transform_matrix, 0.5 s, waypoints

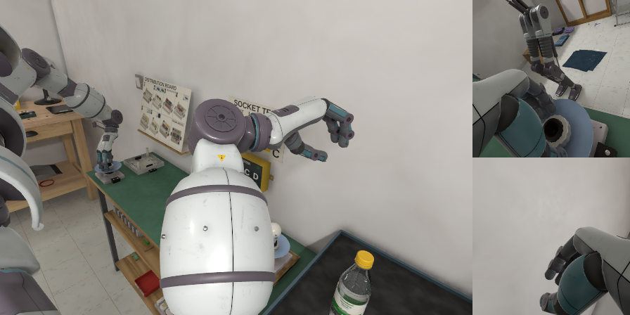R 650 -431 561, 72 -25 -65, 61 -23 76, 25, tips 21 35 153, 30 80 155, 6 81 155. L 454 699 77, 0 -1 -100, 55 83 -1, 61, tips 22 -17 153, 34 -98 154, 9 -99 155. Base. Camera 190 -689 772, 57 69 -45, 78 -62 4
right matrix: 0.342 0.609 0.715 0.650 0.940 -0.231 -0.253 -0.431 0.011 0.759 -0.652 0.561; gripper: 0.025; thumb: 0.021 0.035 0.153; index: 0.030 0.080 0.155; middle: 0.006 0.081 0.155
left matrix: -0.833 0.553 0.001 0.454 0.553 0.833 -0.011 0.699 -0.007 -0.008 -1.000 0.077; gripper: 0.061; thumb: 0.022 -0.017 0.153; index: 0.034 -0.098 0.154; middle: 0.009 -0.099 0.155
base: 0.000 0.000 0.000

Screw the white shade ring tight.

right matrix: 0.344 0.609 0.715 0.649 0.939 -0.231 -0.254 -0.431 0.010 0.759 -0.651 0.562; thumb: 0.022 0.035 0.154; index: 0.030 0.081 0.155; middle: 0.006 0.080 0.155
left matrix: -0.983 -0.184 0.012 0.453 -0.184 0.983 -0.006 0.698 -0.011 -0.008 -1.000 0.077; thumb: 0.021 -0.017 0.153
base: 0.000 0.000 -0.001
